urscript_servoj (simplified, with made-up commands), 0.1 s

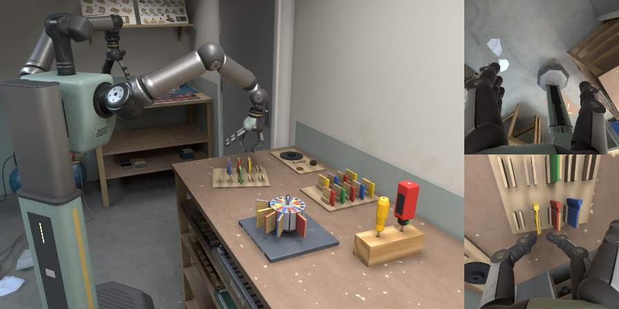R joints -41 130 4 80 -52 45 -6, 491 -558 116, -8 14 -99, -42 89 16, 15, tips 0 -17 145, 23 103 129, 0 15 147, -23 103 129. L joints 141 12 -144 65 -84 60 -149, 608 240 374, 0 0 -100, 0 -100 0, 126, tips 0 76 145, 23 -74 147, 0 -74 147, -23 -74 147. Torso joints 731. Base. Camera -987 -1121 678, 86 38 -35, 40 -92 -1
right: servoj([-0.7143, 2.2768, 0.0770, 1.3939, -0.9161, 0.7900, -0.1111])
right: rq_move(225)
right: set_thumb([0.000, -0.017, 0.145])
right: set_index([0.023, 0.103, 0.129])
right: set_middle([0.000, 0.015, 0.147])
right: set_ring([-0.023, 0.103, 0.129])
left: servoj([2.4598, 0.2104, -2.5122, 1.1329, -1.4636, 1.0400, -2.6007])
left: rq_move(0)
left: set_thumb([0.000, 0.076, 0.145])
left: set_index([0.023, -0.074, 0.147])
left: set_middle([0.000, -0.074, 0.147])
left: set_ring([-0.023, -0.074, 0.147])
set_torso([0.731])
set_base([0.000, 0.000, 0.0000])

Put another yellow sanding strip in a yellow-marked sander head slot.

right: servoj([-0.7521, 2.2743, 0.0963, 1.3875, -0.8893, 0.7758, -0.1011])
right: set_index([0.023, 0.103, 0.128])
right: set_ring([-0.023, 0.103, 0.128])
left: servoj([2.4624, 0.2119, -2.5100, 1.1363, -1.4648, 1.0394, -2.5997])
set_base([0.000, 0.000, 0.0004])
